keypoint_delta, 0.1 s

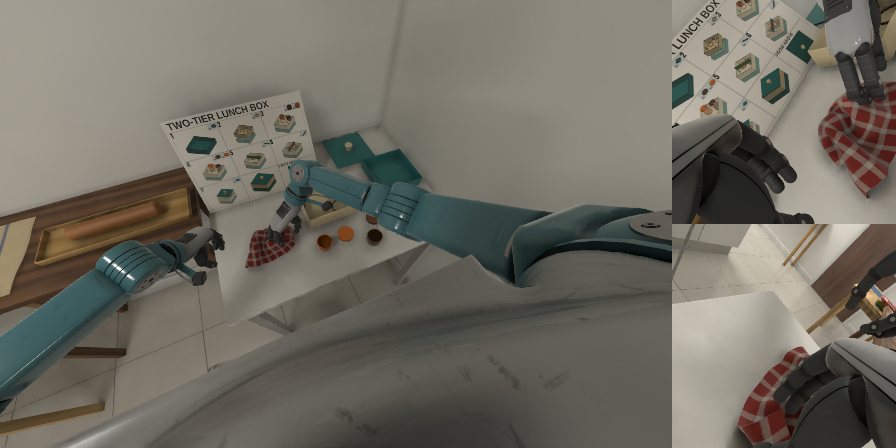R -147 620 326, 0 100 0, -79 0 -61, 40, tips 15 19 124, 21 75 125, 4 74 125. L -318 552 232, 0 100 0, -3 0 -100, 32, tips 15 -24 124, 21 -70 126, 4 -70 125. Base. Head -23 59. Camera 1429, 0 86 51, 100 0 0

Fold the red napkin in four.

R500515499500500503500500502t500500500i500500500m500500500 L500500500500500495500500504t500500500i500500500m500500500
